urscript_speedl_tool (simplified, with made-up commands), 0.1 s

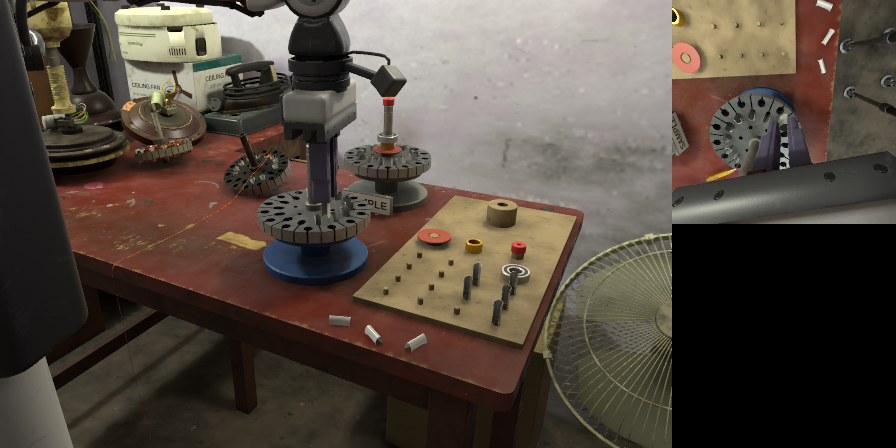R -16 227 610, 1 100 0, -33 0 -94, 10. Base. Camera 354, 0 41 91, 100 1 0

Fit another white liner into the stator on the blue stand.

speedl(in_tool([-0.077, -0.014, 0.012, -0.02, -0.10, -0.09]), a=5)
rq_move(234)
set_base([0.000, 0.000, 0.00])
